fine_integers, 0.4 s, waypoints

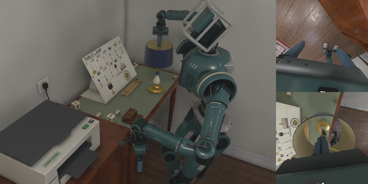R 142 -625 1088, 0 -1 -100, -98 19 0, 3. L 419 302 880, 0 1 -100, 0 -100 -1, 110. Base. Camera 586 1262 1885, -13 -83 -54, -99 13 4
14240,-62474,108762,19940,-24174,45,291,41853,30151,87963,-31352,-4,20,11000,0,0,0

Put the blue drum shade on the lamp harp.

14338,-61762,108779,19992,-24245,34,8,41847,30136,87963,-31356,-4,20,11000,5,-6,0
